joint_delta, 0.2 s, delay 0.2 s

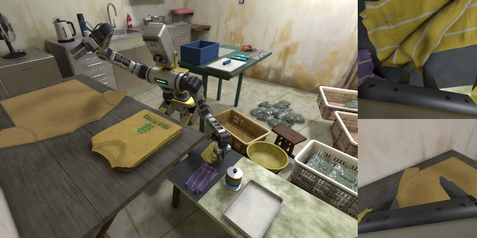R joints 130 33 -77 87 60 -106 -119, 514 -226 750, 81 -35 -46, -39 -92 1, 110. L joints -27 2 56 105 24 -91 4, 93 483 17, 0 0 -100, -83 56 0, 27. Torso joints 116. Base. Camera 1018 773 1003, -68 -47 -56, -56 83 -2

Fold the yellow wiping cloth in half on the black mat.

R500499500499500500500500 L506496491502491501508485 B500500500
